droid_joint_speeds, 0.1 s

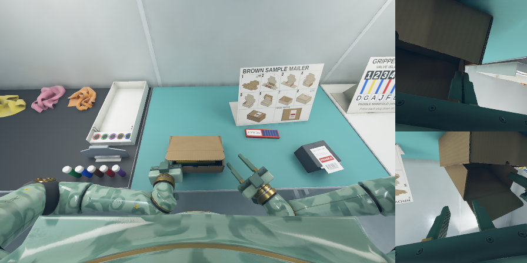R joints 47 52 -123 116 -58 -80 136, 318 -139 159, 84 55 -7, -55 81 -23, 44. L joints 32 32 -99 113 -4 -108 142, 361 115 107, 91 4 -42, -7 100 -7, 2. Torso joints 491. Base. Head 0 55. Camera 97 0 667, 57 0 -82, 0 -100 0

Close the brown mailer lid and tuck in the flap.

[0.12, 0.19, 0.15, -0.43, -1.52, 0.71, 0.33, 0.60, 0.00, -0.01, -0.01, -0.04, -0.02, 0.03, 0.02, 1.00, 0.011, 0.000, 0.000, 0.00, 0.00, 0.00]
